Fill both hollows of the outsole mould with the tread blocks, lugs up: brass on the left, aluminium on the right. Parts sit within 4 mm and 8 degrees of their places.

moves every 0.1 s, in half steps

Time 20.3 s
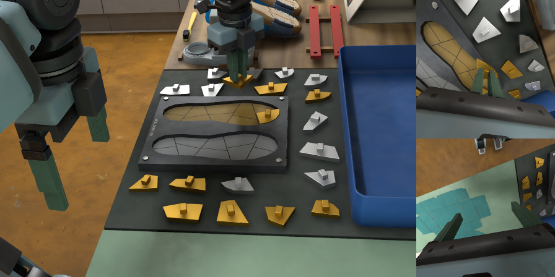C536 R454599373500600500523500597110e415567310 L503653507500600499588501548011e441593557

L550506447499598498500
L545506453500588500500
L535506461500572500500
L521514476499546498500
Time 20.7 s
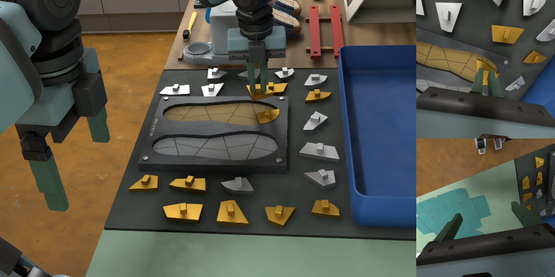C536 R454599373499600500523500597110e415567310 L511655498500600499600500490011e451592547

L508526491499520498500
L502526499
L500514500
L500502500
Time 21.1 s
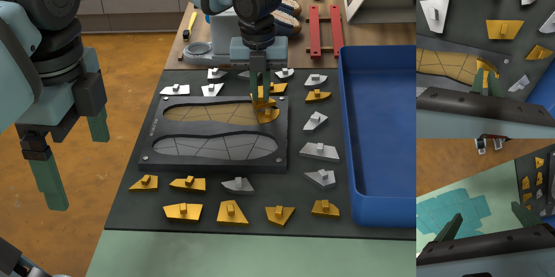C536 R454599373500600500523500597110e415567310 L512659497500600499599500486011e452594546

hold
hold
L500502500
L501504502
L501508502
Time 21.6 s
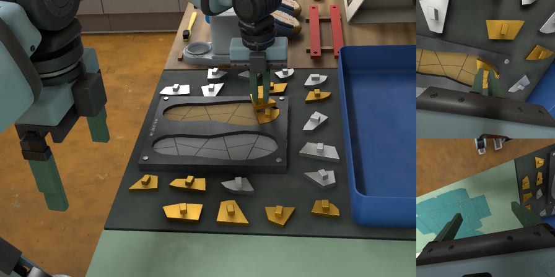C536 R454599373499600500523500597110e415567310 L512660498500600499599500486011e452594546

L500510500
L500510500
L504508499
L506508498
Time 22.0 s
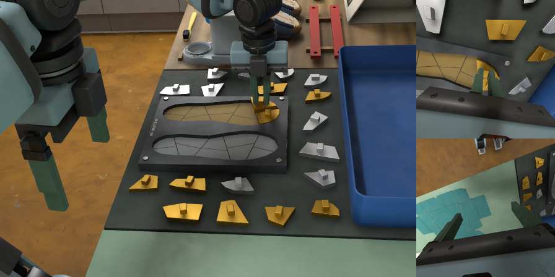C536 R454599373500600500523500597110e415567310 L512662498500600499599500486011e453595546

L506506498
L504506501e506496494
hold
L500500500
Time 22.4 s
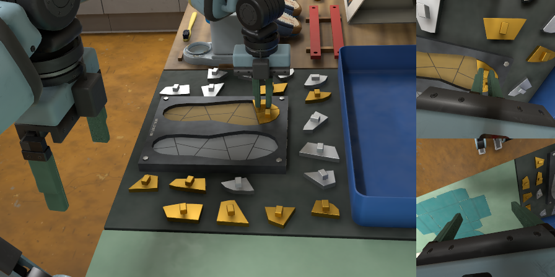C536 R454599373499600500523500597110e415567310 L513664497500600499599500486011e454595545

L500500500500500500500
hold
L500500500500500500512
hold
hold
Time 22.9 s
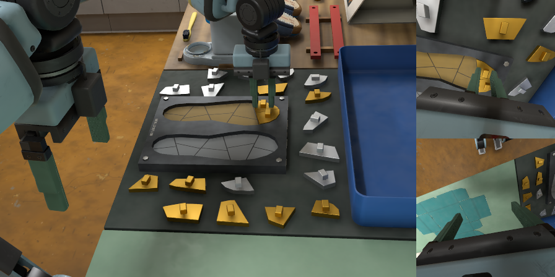C536 R454599373500600500523500597110e415567310 L513664497500600499599500486023e454595545

hold
hold
L500484500
L499460498
L491458486
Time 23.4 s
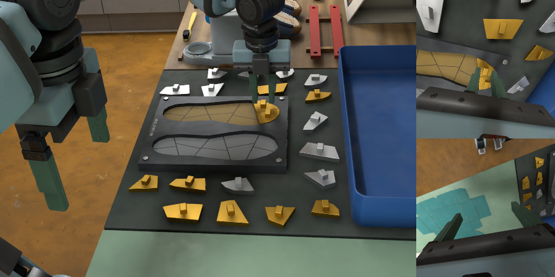C536 R454599373499600500523500597110e415567310 L513660497500600499599500486023e453594545

L480476467500498500500
L468490441501494502500
L456492420500492500500e520488477
L451494409500492500500e522488472
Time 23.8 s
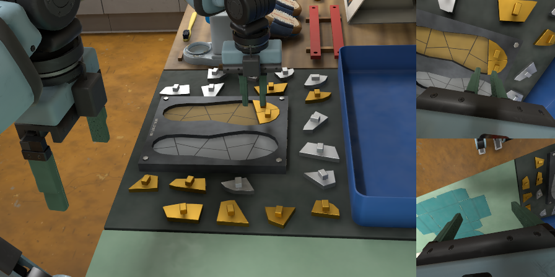C536 R454599373499600500523500597110e415567310 L506656486500600499599500489023e455592543

L448496408500492500500e523490469
L447500406500492500500e530494458
L448502408500492500500e531496454
L448506408501492502500e532494449
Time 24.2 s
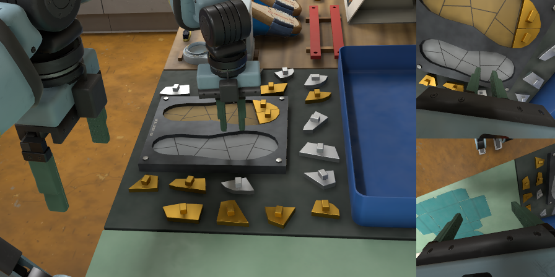C536 R454599373499600500523500597110e415567310 L495656465500600500600500495023e461590534

L448506408498492501500
L447512406498492501500
L448514408500492500500
L448516408500492500500e530500420
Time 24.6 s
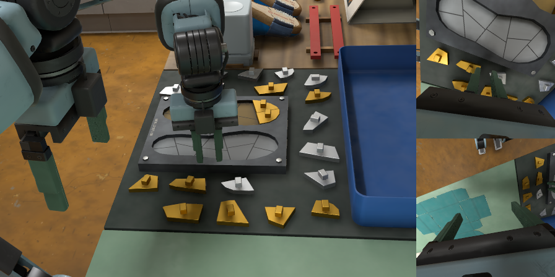C536 R454599373499600500523500597110e415567310 L483658445500600500600500502023e468590520

L448520408500492500500e527504417
L456518418498494501500e521508423
L464516436498494501500e513506439
L478510461e507504464
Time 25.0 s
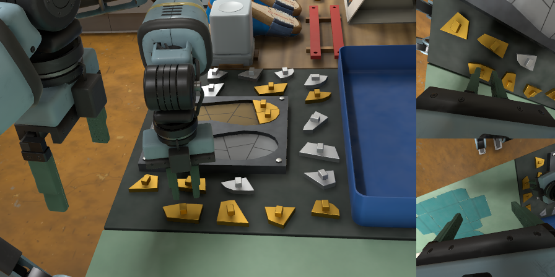C536 R454599373499600500523500597110e415567310 L473662428500600500600500507023e473591504

L490504484
hold
hold
L500502500
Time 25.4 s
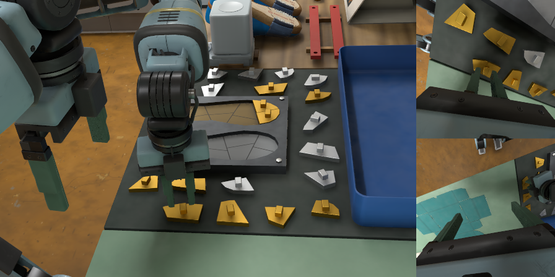C536 R454599373499600500523500597110e415567310 L472662426500600500600500507023e473592502

L502512499
L502520499
L502520499500498500500
L500516500
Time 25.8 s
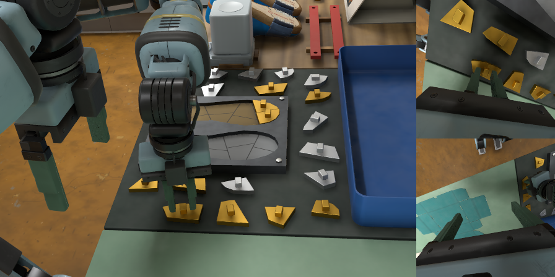C536 R454599373499600500523500597110e415567310 L472666426500600500600500508023e474594501

L501510502
hold
hold
L500500500
L500500500500500500477
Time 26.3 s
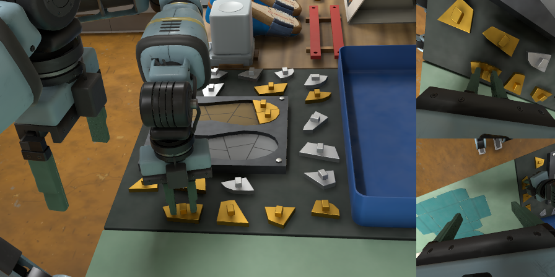C536 R454599373500600500523500597110e415567310 L472667426500600500600500508023e474594501

hold
hold
hold
L500494500
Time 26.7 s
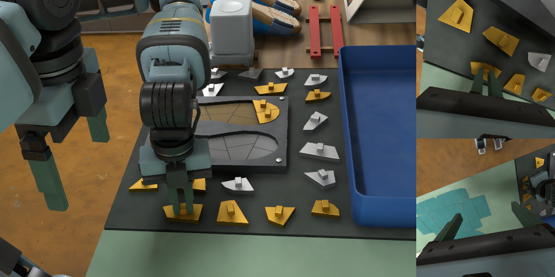C536 R454599373500600500523500597110e415567310 L472667426500600500600500508011e474594501

L500470500
L501444502500496500500
L507438515500478500500
L515448533500456500500e491468535
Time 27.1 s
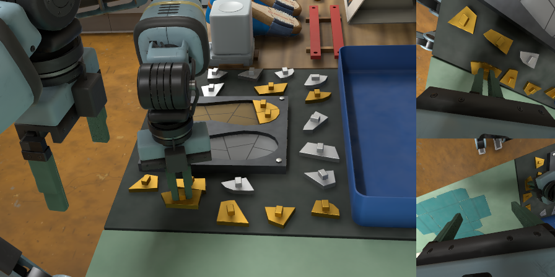C536 R454599373500600500523500597110e415567310 L473658427500600500599500515011e473590504

L523466551500432500500e487476549
L530482566500414500500e483486563
L532492571500406500500e481494568
L530494572500406500500e478498560
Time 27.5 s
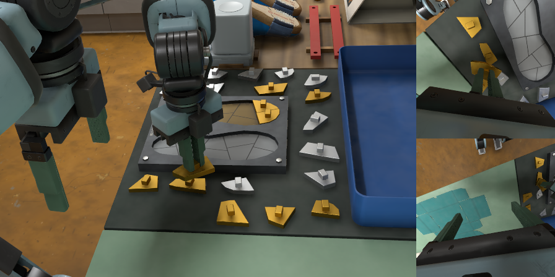C536 R454599373499600500523500597110e415567310 L479653440500600500573500568011e469587516

L532494570500406500500e475494559
L532496570500404500500
L532498571500404500500
L532500571502406499500
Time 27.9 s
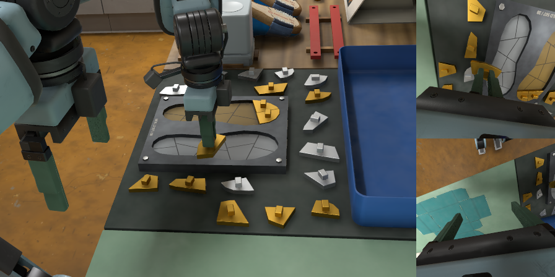C536 R454599373500600500523500597110e415567310 L486652456500600500510500600011e464587529

L532500571502406499500e473500545
L532502570500406500500e471500546
L532502570500404500500e472500541
L530506572500404500500
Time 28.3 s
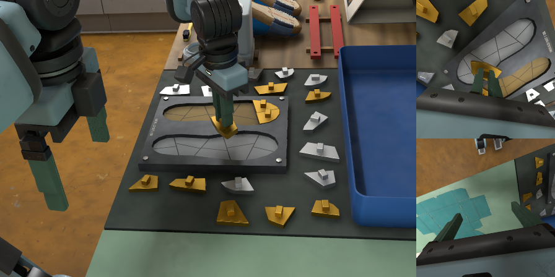C536 R454599373500600500523500597110e415567310 L493653471499600500442500581011e458587539

L532506571499406498500
L531508568500408500500
L525506557500424500500e480502522
L518506542502444499500
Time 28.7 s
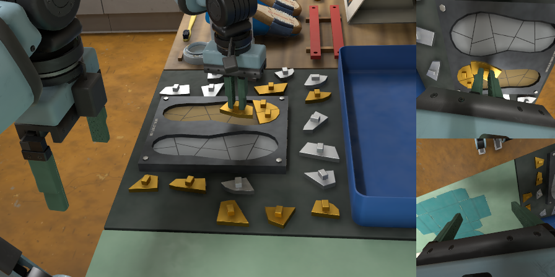C536 R454599373499600500523500597110e415567310 L500655485499600499404500528011e452589546

L510518522502468499500
L503530508
L500522500
L499506498
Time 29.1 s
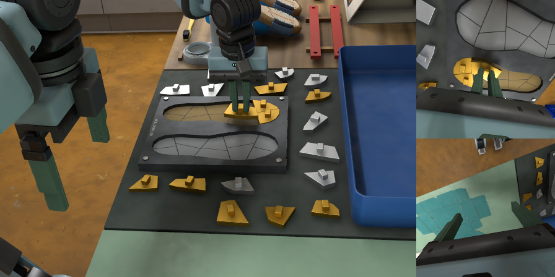C536 R454599373499600500523500597110e415567310 L501659488500600500401500514011e452591546

hold
hold
L500502500
L500506500
L500508500
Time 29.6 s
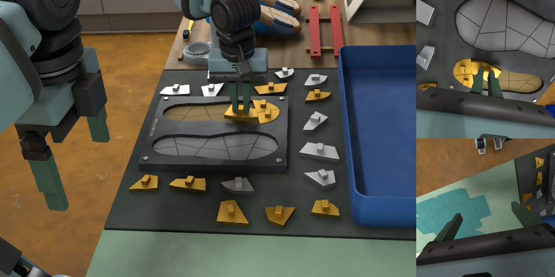C536 R454599373500600500523500597110e415567310 L501660488500600500401500515011e452591546

L500510500
L500510500
L501508497
L503506495
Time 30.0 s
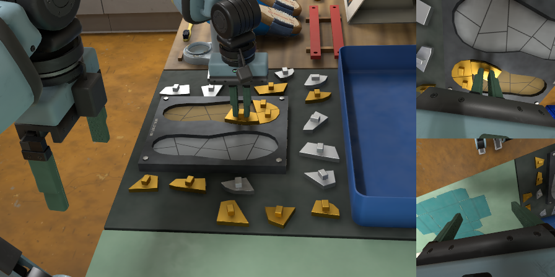C536 R454599373500600500523500597110e415567310 L501662488500600500401500515011e453592546

L503506495
L501506497
hold
L500500500
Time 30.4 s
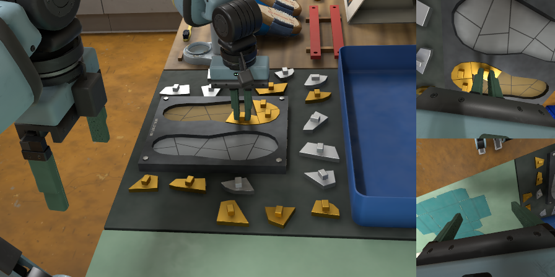C536 R454599373500600500523500597110e415567310 L502664488500600500401500515011e453592545

hold
hold
L500500500500500500512
hold
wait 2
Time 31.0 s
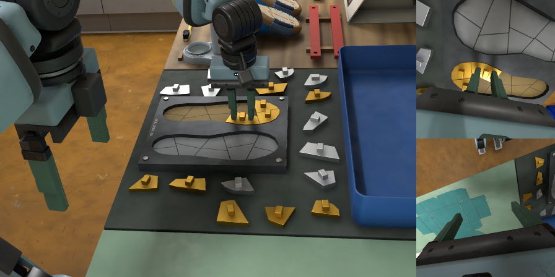C536 R454599373500600500523500597110e415567310 L502664488500600500401500514023e453592545

L500488500
L500466500
L497456492500510500500
L496472476500530500500e508486491
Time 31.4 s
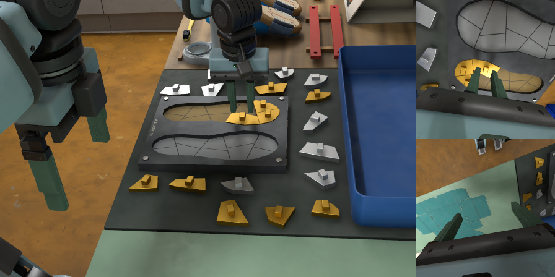C536 R454599373500600500523500597110e415567310 L501658487500600500402500517023e453591546

L494488458500554500500e518490479
L492494439500576500500e525490466
L491494429500590500500e532492458
L492494427500594500500e533496455
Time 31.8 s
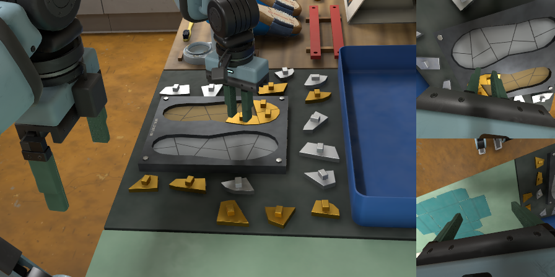C536 R454599373499600500523500597110e415567310 L500656475500600500424500565023e458588539

L490496427500594500500e532496451
L490500427500594500500e530496450
L490502427500596500500e531498447
L490504427500596500500
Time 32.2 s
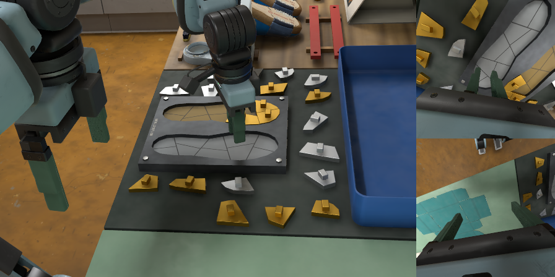C536 R454599373499600500523500597110e415567310 L498656459500600500485500599023e465588528

L490506425500594500500
L490508427501594502500
L490510427500594500500e522504440
L490514427500594500500e519504439
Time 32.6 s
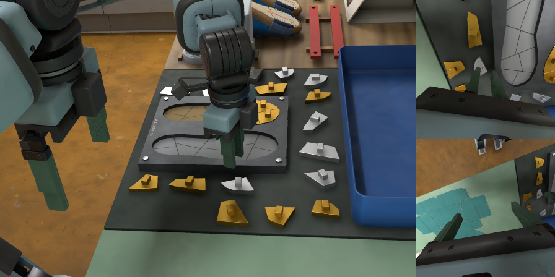C536 R454599373500600500523500597110e415567310 L495657443500600500554500584023e470590515

L490514427500596500500e518510435
L490518427500596500500e516514434
L492516433498586501500e511514444
L493516448498570501500e508512453
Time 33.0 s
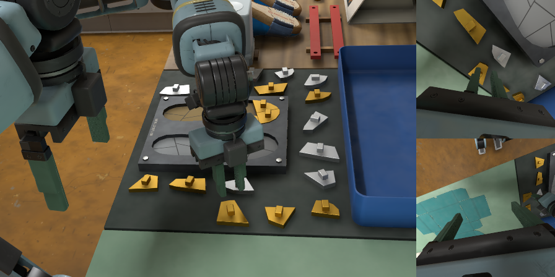C536 R454599373499600500523500597110e415567310 L493661428500600500595500531023e474592501

L495510466500548500500
L497506484500522500500
L499500496
hold
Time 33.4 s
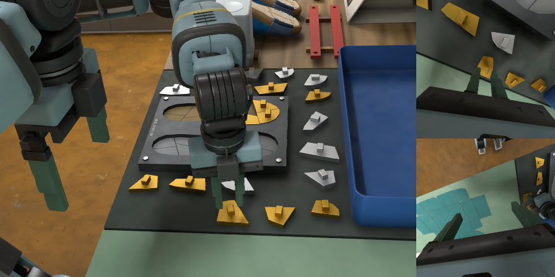C536 R454599373499600500523500597110e415567310 L492662423499600500600501509023e474593497

hold
L500512500
L500522500500498500500
L500524500
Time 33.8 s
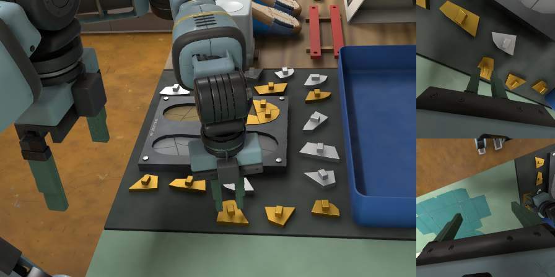C536 R454599373500600500523500597110e415567310 L492665423499600499600501510023e474595497

L502516499
hold
L500502500
hold
hold
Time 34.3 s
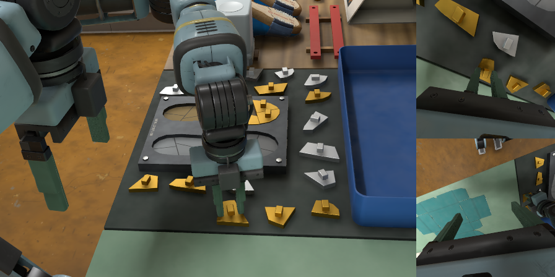C536 R454599373500600500523500597110e415567310 L493667423499600499600501510023e474596496

L500500500500500500477
hold
hold
hold
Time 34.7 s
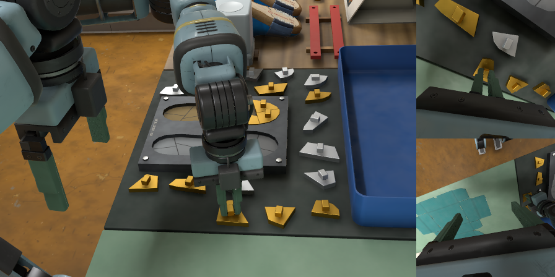C536 R454599373500600500523500597110e415567310 L493667423499600499600501510011e474596497

L500484500
L500456500
L502438512
L505440534500502500500
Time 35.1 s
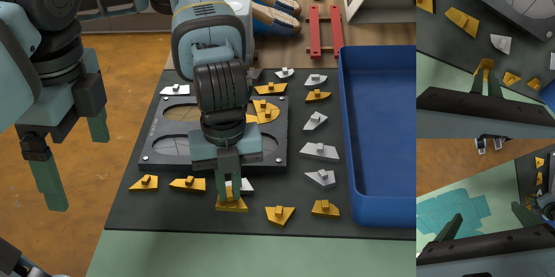C536 R454599373500600500523500597110e415567310 L493658425500600499600500510011e474592498

L507456559500506500500e489472556
L512474580500508500500e484480573
L513488595500508500500e479494583
L514494599500508500500e476500580
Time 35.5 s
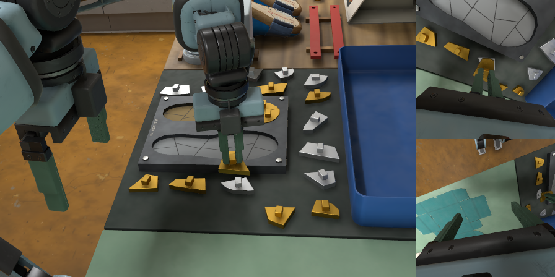C536 R454599373500600500523500597110e415567310 L495653443500600499600500504011e471589513

L513494597500510500500e470500582
L513496595501510502500e468500574
L513498597503508501500
L515498596502508499500
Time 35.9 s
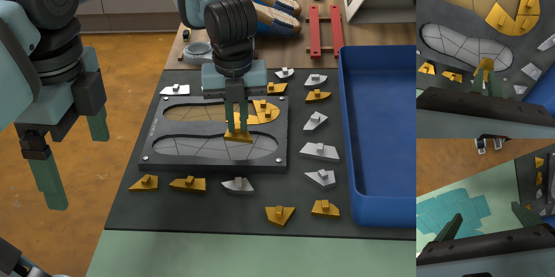C536 R454599373500600500523500597110e415566310 L499652464500600499600500497011e464589530

L512506597500510500500
L513504597500510500500
L513504597500508500500
L513506597500508500500e456502553
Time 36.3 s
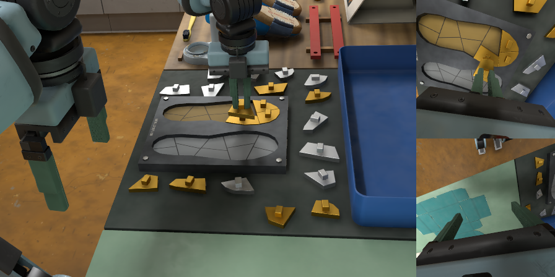C536 R454599373500600500523500597110e415567310 L502653485500600499599500490011e454592544

L512508587500508500500
L508506569500506500500
L506512544502504499500
L504528518
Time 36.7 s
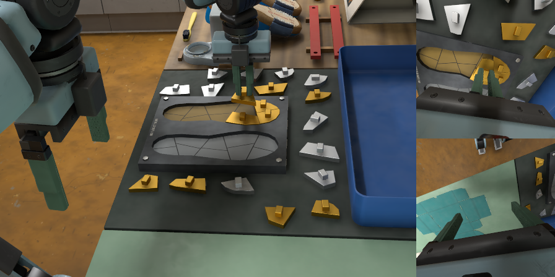C536 R454599373500600500523500597110e415567310 L504656498500600499599500486011e448593551

L501528502
L499514498
hold
hold
hold
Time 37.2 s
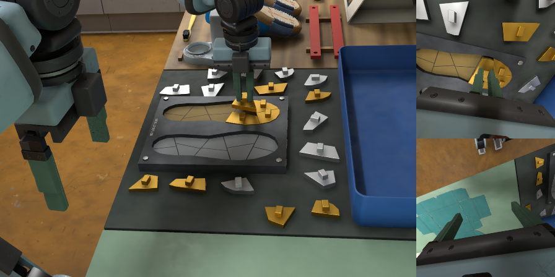C536 R454599373500600500523500597110e415567310 L504659498500600499599500486011e448594551

L500502500
L500504500
L500508500
L500510500
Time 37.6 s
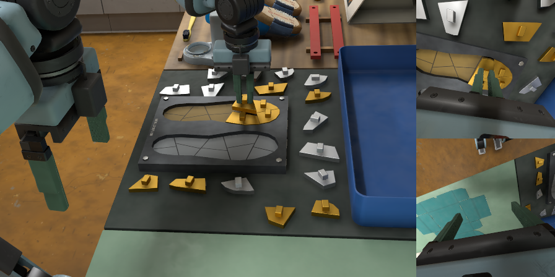C536 R454599373499600500523500597110e415567310 L504661498500600499599500486011e448595551

L501510502
L502508499
L502508499
L502506499
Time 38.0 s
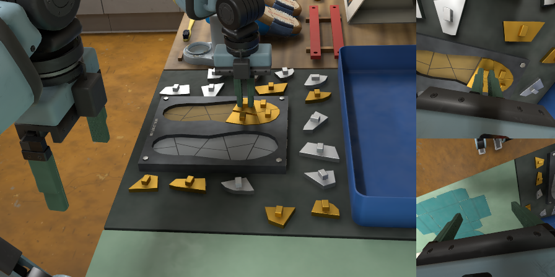C536 R454599373499600500523500597110e415567310 L504663498500600499599500486011e448595550

L500506500
hold
hold
hold
L500500500498500501512
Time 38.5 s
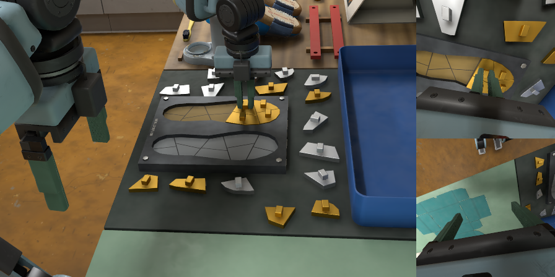C536 R454599373499600500523500597110e415567310 L504664498500600499599500486011e448596550

hold
L500500500500500500500
L500500500
L500486500
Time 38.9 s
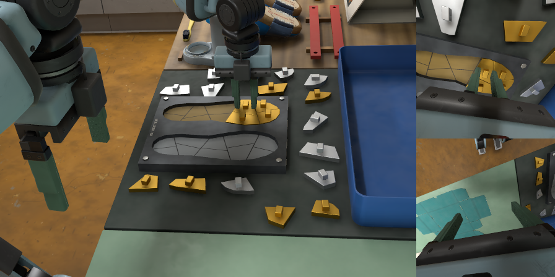C536 R454599373500600500523500597110e415567310 L504664498500600499599500486023e448596550

L500462500
L505456509
L516472522500498500500
L528490539e497490503
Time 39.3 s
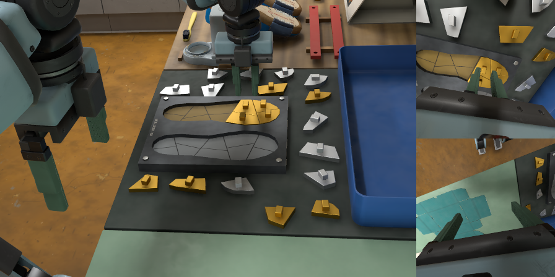C536 R453599373500600500523500597110e415567310 L506656500500600499599500486023e448594551

L537500555500496500500
L542508562500496500500
L542518564500496500500
L541524558502496499500
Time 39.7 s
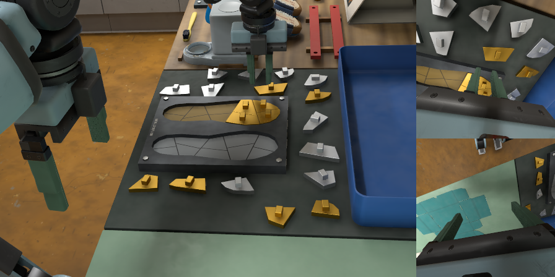C536 R454599373500600500523500597110e415567310 L514658513500600499599500489023e448594551

L532526546502496499500
L520520529
hold
hold
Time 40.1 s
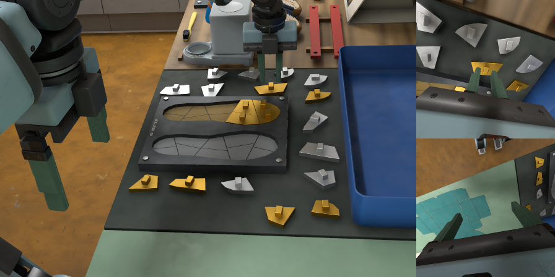C536 R454599373500600500523500597110e415567310 L519662519500600499600500491023e449596550

hold
L500500500
L500502500
L500512500
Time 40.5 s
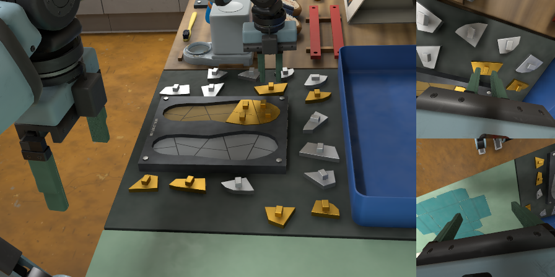C536 R454599373500600500523500597110e415567310 L519662519500600499600500491023e449596550

L500522500
L500522500
L500516500
L500508500
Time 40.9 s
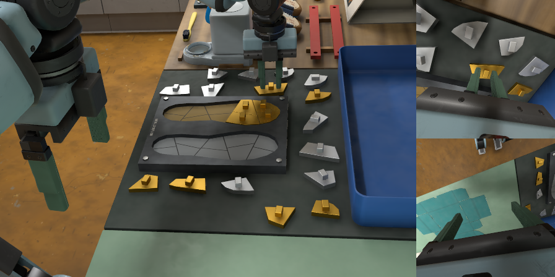C536 R454599373500600500523500597110e415567310 L519667519500600499600500491023e449597550

hold
L500500500
hold
L500500500500500500477
hold
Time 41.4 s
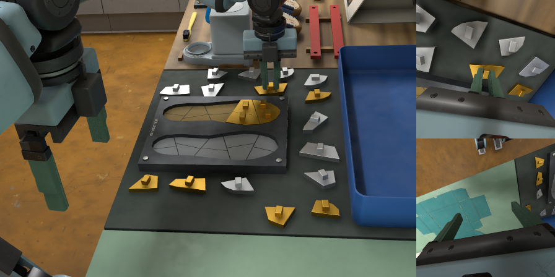C536 R454599373500600500523500597110e415567310 L519667519500600499600500491011e449598550

hold
hold
L500496500
L500472500
L497444499e495474504
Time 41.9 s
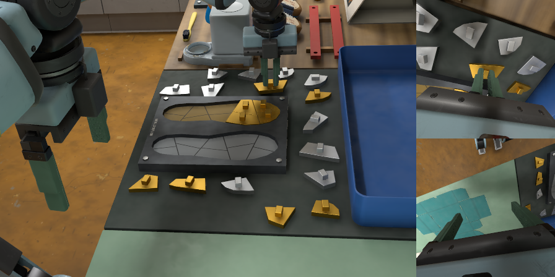C536 R454599373499600500523500597110e415567310 L519663519500600499600500491011e449597550

L481434487
L461442473500502500500
L438466460500504500500
L424484450500504500500
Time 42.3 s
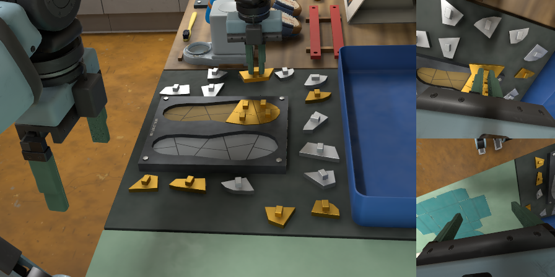C536 R454599373499600500523500597110e415566310 L509653513501600500599499489011e445593554

L416498446500504500500
L419506447499504503500
L432510455499504503500
L451512468
